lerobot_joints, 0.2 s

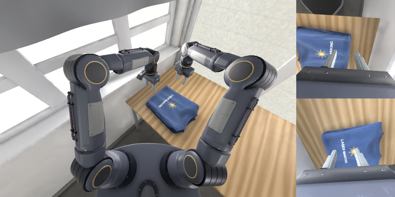R joints 1 39 8 70 -27 75 -115, 567 -226 240, -1 -2 -100, -77 -64 2, 50. L joints -28 47 2 73 -19 72 -9, 508 -15 238, -2 -1 -100, 73 68 -2, 50. Torso joints 551. Base. Head 0 54. Camera 46 -1 754, 58 0 -81, 0 -100 0
{"right_j1.pos": 0.5, "right_j2.pos": 39.3, "right_j3.pos": 8.3, "right_j4.pos": 70.1, "right_j5.pos": -27.2, "right_j6.pos": 75.5, "right_j7.pos": -115.4, "right_grip.pos": 45, "left_j1.pos": -28.4, "left_j2.pos": 46.6, "left_j3.pos": 2.2, "left_j4.pos": 73.1, "left_j5.pos": -18.7, "left_j6.pos": 71.9, "left_j7.pos": -9.0, "left_grip.pos": 45, "t1.pos": 550.8, "forward.pos": 0.0, "left.pos": 0.0, "turn_left.pos": 0.0, "pan.pos": 0.0, "tilt.pos": 54.4}

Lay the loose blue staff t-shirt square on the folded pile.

{"right_j1.pos": 3.0, "right_j2.pos": 32.9, "right_j3.pos": 8.2, "right_j4.pos": 75.6, "right_j5.pos": -26.3, "right_j6.pos": 75.5, "right_j7.pos": -116.4, "right_grip.pos": 45, "left_j1.pos": -29.4, "left_j2.pos": 44.3, "left_j3.pos": 2.4, "left_j4.pos": 74.3, "left_j5.pos": -18.5, "left_j6.pos": 73.4, "left_j7.pos": -8.3, "left_grip.pos": 45, "t1.pos": 550.8, "forward.pos": 0.0, "left.pos": 0.0, "turn_left.pos": 0.0, "pan.pos": 0.0, "tilt.pos": 54.4}
